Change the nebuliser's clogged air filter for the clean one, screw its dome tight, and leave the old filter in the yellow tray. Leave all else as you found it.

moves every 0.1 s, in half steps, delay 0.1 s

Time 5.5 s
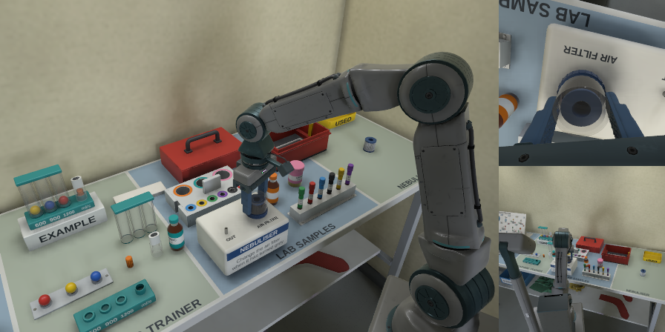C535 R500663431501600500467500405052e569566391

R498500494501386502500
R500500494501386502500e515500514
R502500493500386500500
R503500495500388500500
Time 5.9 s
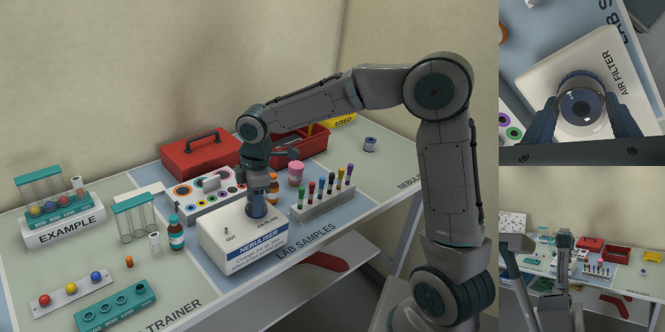C535 R500663430501600500540500408052e571566394

R505500494500388500500
R505500496500386500500
R505500496500386500500
R506500498500386500500
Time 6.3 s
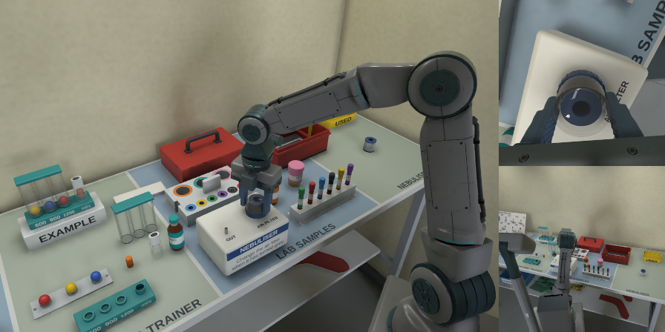C535 R501663429500600500595500469052e574566396

R506500498500394500500e517506522
R504500499500434500500
R502500499500476500500
hold
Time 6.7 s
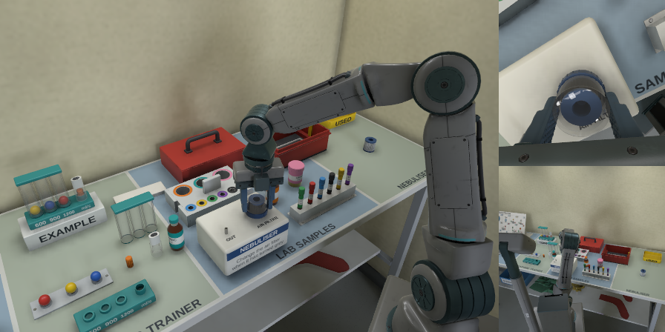C535 R502663429500600500598500520052e576567399

hold
R500500500500504500510
R500500500500512500509
R498500501500548500500
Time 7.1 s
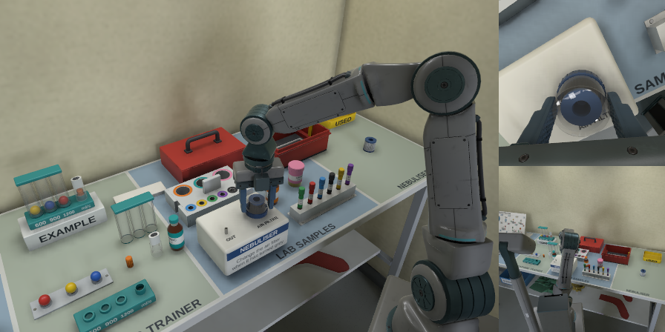C535 R502663429500600500599500516062e576567399

R494500502500588500500
R492500502500608500500
R494500502500612500500
R497500503500610500500
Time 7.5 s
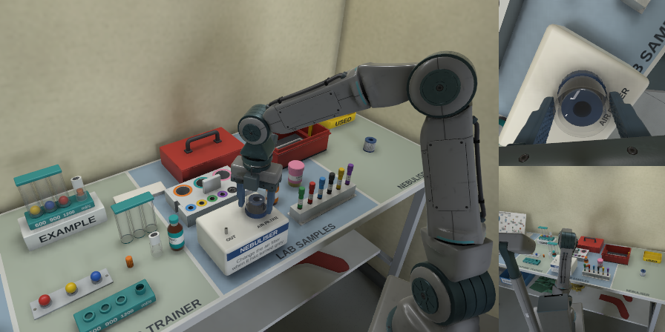C535 R501663429500600500584500446061e573566396

R497500503500610500500
R497500505500610500500
R497500505501610502500
R499500504501612502500
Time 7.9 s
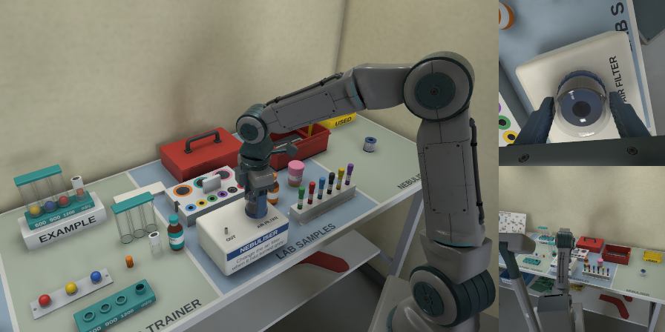C535 R500663430500600500518500402061e570566393

R502500506498612501500
R502498506498610501500
R502498506500610500500
R503500503500610500500
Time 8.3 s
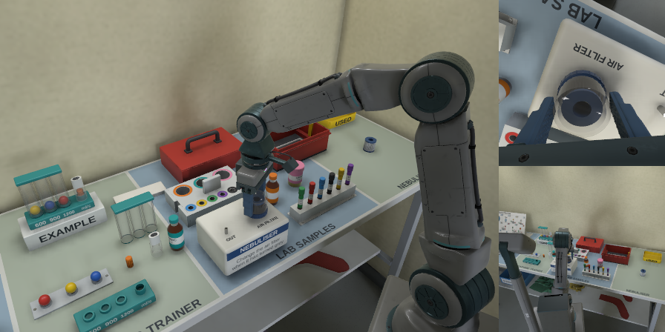C535 R500663431500600500439500421061e568565390

R503500503500610500500
R505500503500610500500
R504500501498612501500e500498494
R506500500498612501500
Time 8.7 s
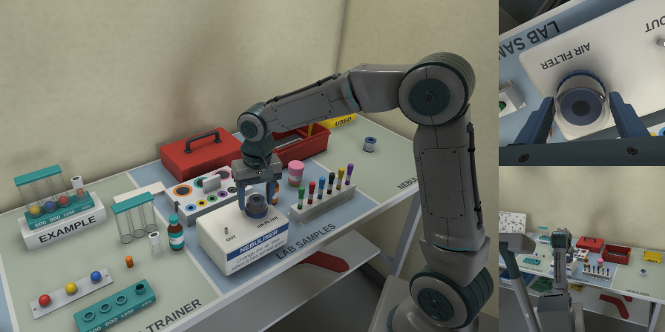C535 R501663431500600500400500491061e567565388

R506500500500610500500
R505500496500610500500
R505500496500610500500
R505500496500610500500
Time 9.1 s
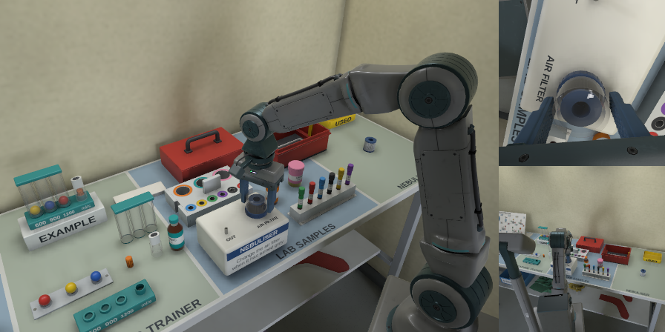C535 R503663431501600500433500574061e567564386

R503500495500608500500
R503500495501590502500
R501500498501566502480
R502500499500538500500
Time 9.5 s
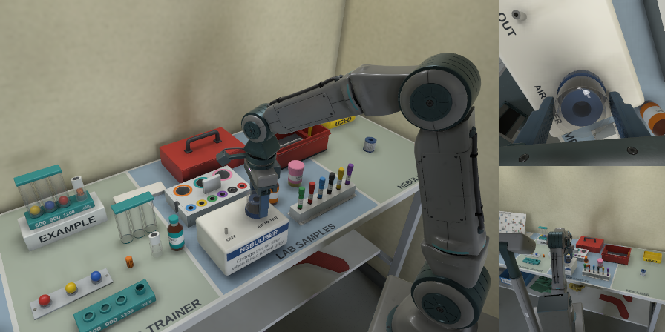C535 R503663430500600500483500599052e566564383

R500500500500508500500
R499500502500456500500
R497500505499408498500
R497500505500386500500
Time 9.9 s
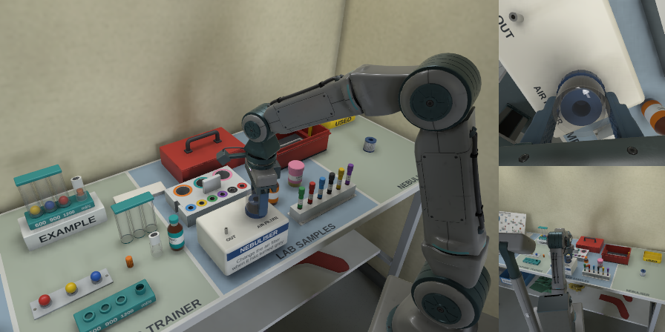C535 R503663431500600500457500590052e566564384

R495500504502382499500e507502517
R495500504502382499500
R494500502502384499500
R494500502502384499500
